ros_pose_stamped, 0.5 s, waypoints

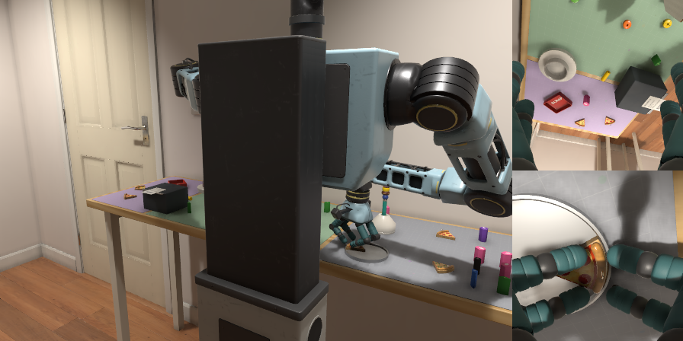R 331 -10 807, 1 5 -100, 32 95 5, 12, tips 19 -14 109, 19 14 109, -19 14 109, -19 -14 109. L 510 500 1101, -6 16 -99, -94 -34 0, 112, tips 19 66 131, 19 -66 131, -19 -66 131, -19 66 131. Base. Camera -624 -338 1245, 81 54 -22, 56 -83 -1
right_pose: {position: {x: 0.3306, y: -0.0099, z: 0.8066}, orientation: {x: 0.161, y: 0.987, z: 0.027, w: 0.003}}
right_gripper: {position: 0.0124}
right_thumb: {thumb_x: 0.0186, thumb_y: -0.0145, thumb_z: 0.1089}
right_index: {index_x: 0.0186, index_y: 0.0141, index_z: 0.1092}
right_middle: {middle_x: -0.0186, middle_y: 0.0144, middle_z: 0.1091}
right_ring: {ring_x: -0.0186, ring_y: -0.0141, ring_z: 0.1088}
left_pose: {position: {x: 0.5102, y: 0.4995, z: 1.1006}, orientation: {x: -0.815, y: 0.574, z: 0.069, w: 0.049}}
left_gripper: {position: 0.1117}
left_thumb: {thumb_x: 0.0186, thumb_y: 0.0661, thumb_z: 0.1310}
left_index: {index_x: 0.0186, index_y: -0.0661, index_z: 0.1310}
left_middle: {middle_x: -0.0186, middle_y: -0.0661, middle_z: 0.1310}
left_ring: {ring_x: -0.0186, ring_y: 0.0661, ring_z: 0.1310}
base: {forward: 0.0000, left: 0.0000, turn_left: 0.000}

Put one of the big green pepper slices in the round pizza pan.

right_pose: {position: {x: 0.3313, y: -0.0122, z: 0.8311}, orientation: {x: 0.161, y: 0.987, z: 0.027, w: 0.003}}
right_gripper: {position: 0.0126}
right_thumb: {thumb_x: 0.0186, thumb_y: -0.0148, thumb_z: 0.1093}
right_index: {index_x: 0.0186, index_y: 0.0140, index_z: 0.1091}
right_middle: {middle_x: -0.0186, middle_y: 0.0143, middle_z: 0.1090}
right_ring: {ring_x: -0.0186, ring_y: -0.0143, ring_z: 0.1093}
left_pose: {position: {x: 0.5103, y: 0.4994, z: 1.1006}, orientation: {x: -0.815, y: 0.574, z: 0.069, w: 0.049}}
base: {forward: -0.0001, left: 0.0002, turn_left: 0.000}
